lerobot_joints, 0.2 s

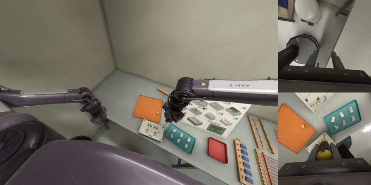R joints 107 19 -120 108 -62 7 35, 416 -60 209, 0 -1 -100, -63 -78 1, 33. L joints 85 87 -122 121 -57 -18 35, 292 366 103, 0 0 -100, 99 12 0, 42. Torso joints 830. Base. Head 20 50. Camera 127 29 756, 60 22 -77, 34 -94 0
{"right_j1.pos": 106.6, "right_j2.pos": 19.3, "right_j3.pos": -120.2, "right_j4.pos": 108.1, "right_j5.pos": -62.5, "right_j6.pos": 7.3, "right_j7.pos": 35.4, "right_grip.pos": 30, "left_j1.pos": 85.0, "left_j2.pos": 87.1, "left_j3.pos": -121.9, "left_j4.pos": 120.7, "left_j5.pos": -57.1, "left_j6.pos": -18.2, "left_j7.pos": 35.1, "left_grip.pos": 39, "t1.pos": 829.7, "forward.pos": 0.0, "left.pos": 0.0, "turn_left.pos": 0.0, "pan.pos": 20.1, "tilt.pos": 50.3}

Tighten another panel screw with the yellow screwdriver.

{"right_j1.pos": 110.2, "right_j2.pos": 17.6, "right_j3.pos": -124.2, "right_j4.pos": 109.3, "right_j5.pos": -57.9, "right_j6.pos": 8.7, "right_j7.pos": 9.5, "right_grip.pos": 0, "left_j1.pos": 85.1, "left_j2.pos": 87.2, "left_j3.pos": -121.9, "left_j4.pos": 120.8, "left_j5.pos": -57.1, "left_j6.pos": -18.2, "left_j7.pos": 35.1, "left_grip.pos": 39, "t1.pos": 829.3, "forward.pos": 0.0, "left.pos": 0.1, "turn_left.pos": 0.0, "pan.pos": 20.1, "tilt.pos": 50.3}
